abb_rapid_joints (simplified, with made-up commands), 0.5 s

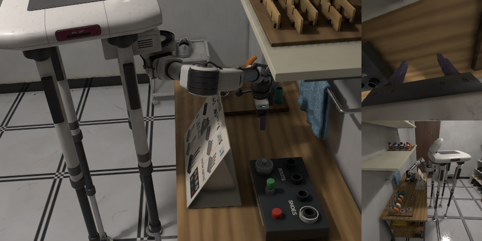R joints 82 106 -105 127 91 -67 58, 608 -143 108, 6 -2 -100, 25 97 0, 77. Torso joints 667. Base. Camera 47 -1393 1091, 15 80 -58, 97 -23 -7
MoveAbsJ [82.0,106.3,-104.8,127.4,91.0,-66.6,58.3], v10, fine, tool0;
g_MoveTo 76.7;
Set_torso [667.0];
Set_base [0.0,0.0,0.0];

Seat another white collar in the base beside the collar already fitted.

MoveAbsJ [64.7,105.3,-104.6,132.1,89.6,-68.8,79.0], v300, fine, tool0;
Set_torso [665.8];
